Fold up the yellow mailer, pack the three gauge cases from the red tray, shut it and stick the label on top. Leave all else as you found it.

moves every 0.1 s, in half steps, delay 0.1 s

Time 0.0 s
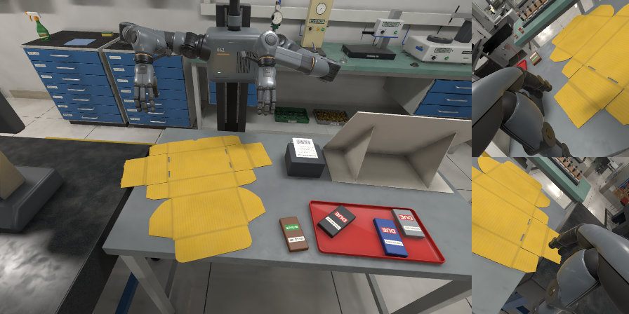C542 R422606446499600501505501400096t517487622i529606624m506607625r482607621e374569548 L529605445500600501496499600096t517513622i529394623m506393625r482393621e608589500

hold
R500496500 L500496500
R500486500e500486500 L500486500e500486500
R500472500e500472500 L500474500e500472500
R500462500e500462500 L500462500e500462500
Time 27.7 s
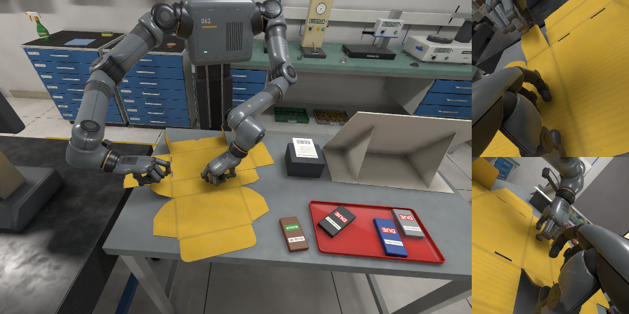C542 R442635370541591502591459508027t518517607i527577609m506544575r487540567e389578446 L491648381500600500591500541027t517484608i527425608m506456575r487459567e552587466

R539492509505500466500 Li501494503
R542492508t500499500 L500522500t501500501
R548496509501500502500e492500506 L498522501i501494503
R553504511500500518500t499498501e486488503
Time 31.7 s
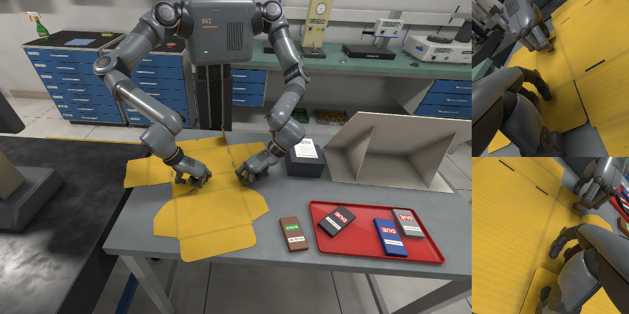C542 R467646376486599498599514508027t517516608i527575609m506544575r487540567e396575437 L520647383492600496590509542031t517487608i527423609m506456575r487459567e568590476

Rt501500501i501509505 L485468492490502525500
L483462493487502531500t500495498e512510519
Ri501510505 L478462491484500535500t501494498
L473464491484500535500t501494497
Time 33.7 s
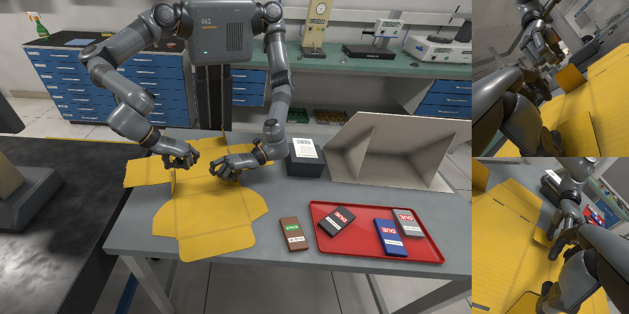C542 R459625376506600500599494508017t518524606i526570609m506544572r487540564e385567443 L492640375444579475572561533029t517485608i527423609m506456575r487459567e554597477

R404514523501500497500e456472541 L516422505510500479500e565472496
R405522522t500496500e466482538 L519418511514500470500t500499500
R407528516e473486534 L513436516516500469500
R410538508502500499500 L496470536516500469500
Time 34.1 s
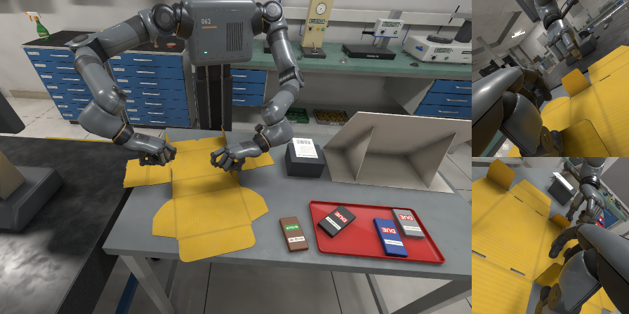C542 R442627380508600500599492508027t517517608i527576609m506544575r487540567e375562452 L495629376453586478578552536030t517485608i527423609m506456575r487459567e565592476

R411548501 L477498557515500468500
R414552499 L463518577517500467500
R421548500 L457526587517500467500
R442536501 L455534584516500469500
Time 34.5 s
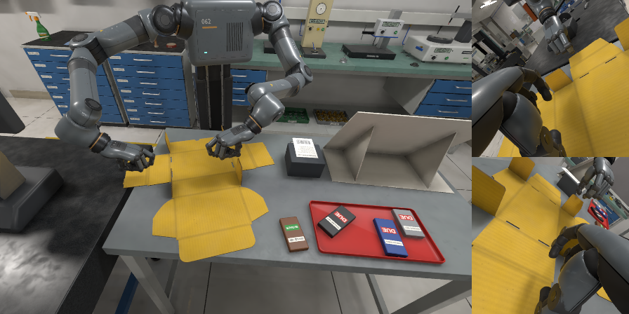C542 R422636382509600501599491508028t517516608i527577609m506544575r487540567e373563456 L494624385476596489588527540029t517484608i527423609m506456575r487459567e570589476

R462524500 L456540568513500473500
R483512498 L457554531509500482500
L459564499504500491500
L469556484503500496500
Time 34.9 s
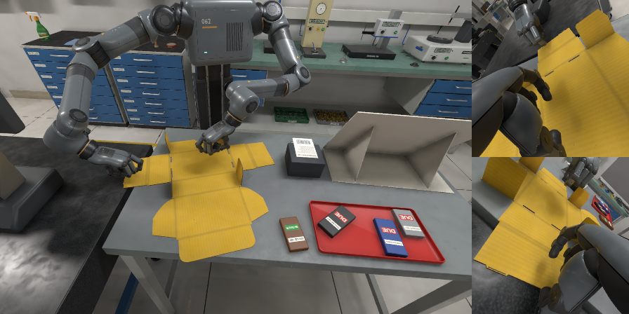C542 R410642382509600501599491508028t517516608i527577609m506544575r487540567e374566457 L484634402498600499591502542029t517484608i527423609m506456575r487459567e567591476

R500500500 L480540483
L493520490
L499506498
hold
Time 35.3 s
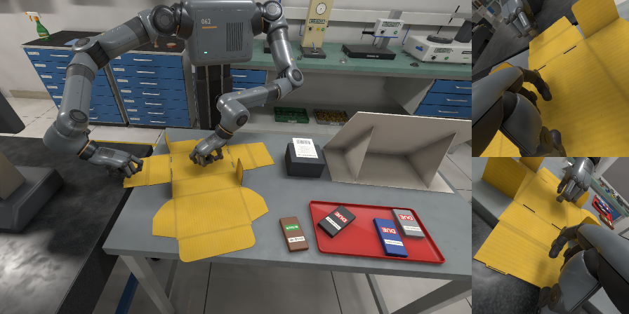C542 R410643382509600501599491508028t517516608i527577609m506544575r487540567e374566457 L479643399500600501591499542029t517484608i527423609m506456575r487459567e560592473

hold
hold
hold
R499498503 L498498501
R500498504 L500496504
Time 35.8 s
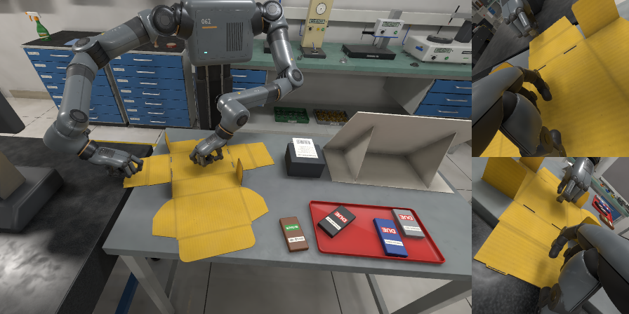C542 R410643382509600501599491508028t517516608i527577609m506544575r487540567e374566457 L479643399500600501591500542029t517484608i527423609m506456575r487459567e560592474

L500496504
hold
hold
R499516503500502500500 L500516500500502500500
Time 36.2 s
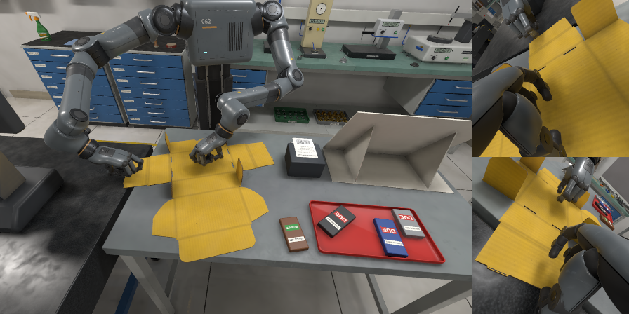C542 R410642382509600501599491508028t517516608i527577609m506544575r487540567e373565457 L479643400500600500591500542029t517484608i527423609m506456575r487459567e561592474

R497530504 L500530500
R499530503 L500536500
R503520501 L497532499
R511510503 L503524501
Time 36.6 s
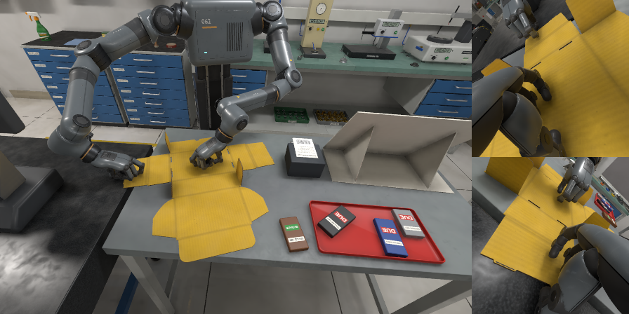C542 R410647383509600501599491507029t517515608i527577609m506544575r487540567e374568457 L478647400500600500591500541028t517484607i527424608m506456575r487459567e559593474

R521510505e498496501 L503524501
R524510503 Li500499501
R524508503t501500500
R520502503501500493500
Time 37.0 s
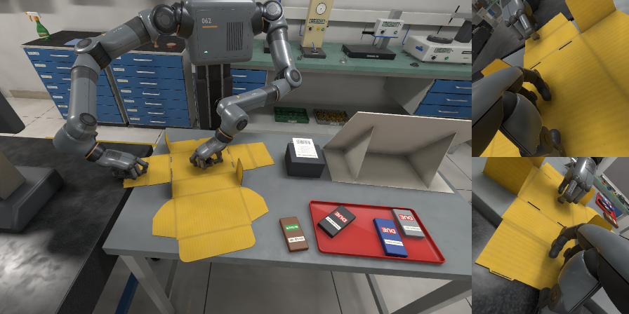C542 R413647384507600500599493507030t517514608i527577609m506544575r487540567e374567457 L478647400500600500591500541028t517484607i527424608m506456575r487459567e559593474

R519492502503500487500t501503500 Lt500501501
R519480502503500480500t502504499 L503524501i500498502
R519468502504500473500t502506498
R521462502505500466500t503507497
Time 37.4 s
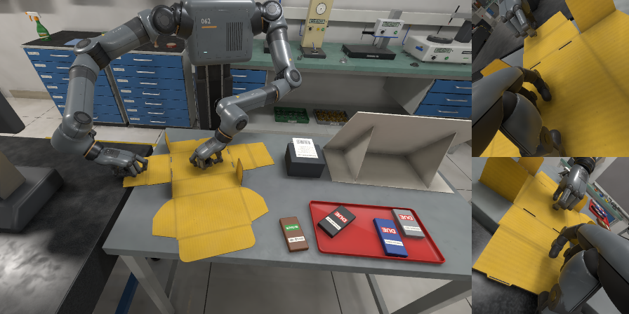C542 R414644384517599501598483507033t516511610i527577609m506544575r487540567e373567458 L478647400500600500591500541028t517485608i527425608m506456575r487459567e559593474

R521462502503500462500t503508496 Lt501500501i500496502
R524464503504500460500t502508496
R525470505504498460500 Li500495502
R533480508505498461500t501504498
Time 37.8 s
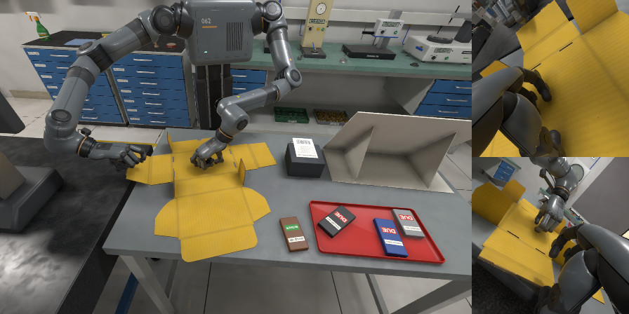C542 R417636385538592502592461507028t518516607i527577609m506544575r487540567e374570459 L479647400500600500591500541028t517485608i527425608m506456575r487459567e559593474

R539492507504500464500
R539496505504500469500 Lt502500501i501494503
R536492509503500476500t500499501 L498524501
R539474509t500498501e494510519
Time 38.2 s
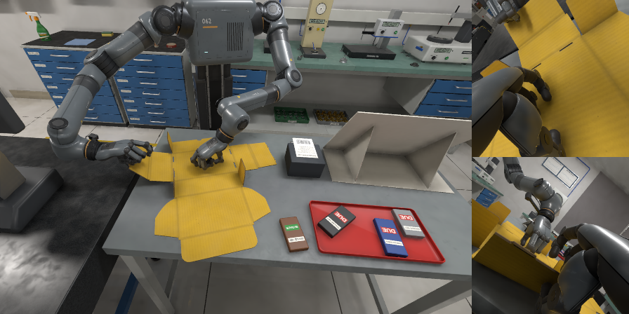C542 R426631387562578505578438506024t519520606i527577609m506544575r487540566e377576459 L479647400500600500591500541028t517484607i527424608m506456575r487459567e559593474

R546456510502500499500t499498501
R561452514502500508500 Li500493503
R569460516500500513500t500499500
R571472515499500516500 Li501492503
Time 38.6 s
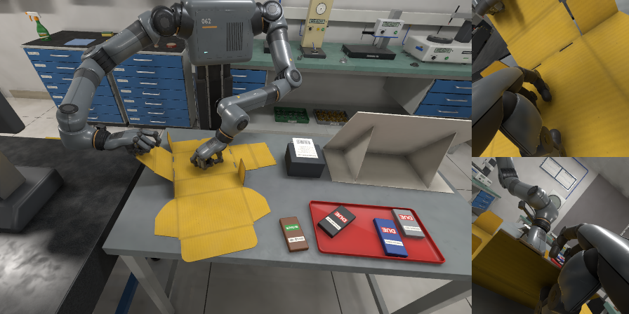C542 R436621390560580504579440506028t517516607i527577609m506544575r487541566e374574463 L479647400500600500591500541027t517484607i527425608m506456575r487459567e559593474

R569482516501500515500r500498502
R564490514502500512500e493476495 Lt501502502i501492503
R554496513501500511500t501500500e495476491 Li501491503
R534490505499502516500t501501500e494470492
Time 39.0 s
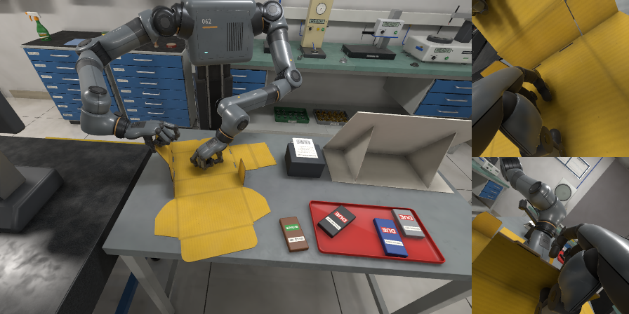C542 R450618393550586504586449507029t517515608i527577609m506544575r487540567e371569464 L479647400499600500591501541027t517484607i527424608m506456575r487459567e559593474

R513480500500502522500e491456491
R495456496499502525500 L499524503
R482436491498500526500t501504498r500499499 Li501492504
R469442489499500528500r500500499
